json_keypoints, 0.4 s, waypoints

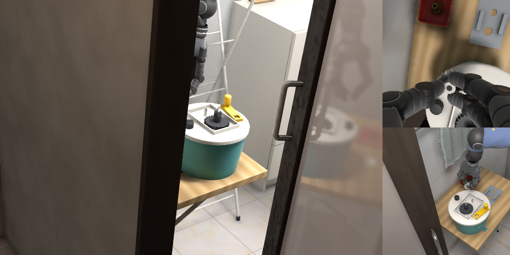R 859 -361 226, 20 4 -98, -93 -32 -20, 4, tips 0 -14 176, 15 12 178, -15 13 178. Base. Camera 1647 1128 1083, -42 -75 -50, -89 44 10
{"arm": {"points": [835.9, -366.4, 343.4, 870.2, -357.4, 228.2, 848.4, -364.9, 223.5], "thumb": [0.0, -13.7, 176.2], "index": [15.2, 12.0, 177.6], "middle": [-15.2, 12.8, 177.5]}, "base": [0.0, 0.0, 0.000]}

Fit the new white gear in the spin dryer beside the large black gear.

{"arm": {"points": [772.8, -321.8, 347.6, 802.2, -322.7, 230.8, 782.8, -326.6, 227.7], "thumb": [0.0, -5.4, 172.7], "index": [15.2, 5.0, 174.9], "middle": [-15.2, 6.4, 175.1]}}
